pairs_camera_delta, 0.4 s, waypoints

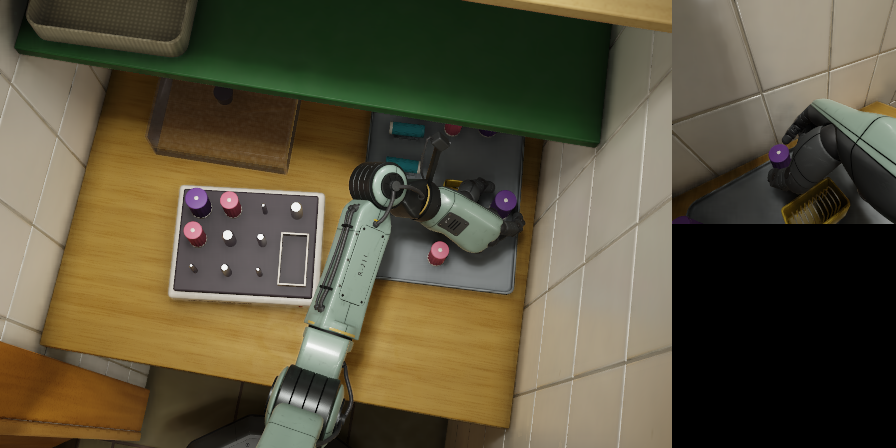R 277 -34 1416, 55 -25 80, 63 75 -20, 31, tips 19 22 148, 20 91 150, 8 53 90, -13 48 79. Base. Camera 2273, 0 -26 -97

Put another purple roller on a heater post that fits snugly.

position x=+3 y=+0 z=+7 rotation rx=+0.1 ry=-0.1 rz=+0.0 grip=-11 thumb thumb_x=+0 thumb_y=+7 thumb_z=+0 index index_x=+0 index_y=-9 index_z=+0 middle middle_x=+0 middle_y=-1 middle_z=-1 ring ring_x=+0 ring_y=+0 ring_z=+0 | base forward=+0 left=+0 turn_left=+0.0
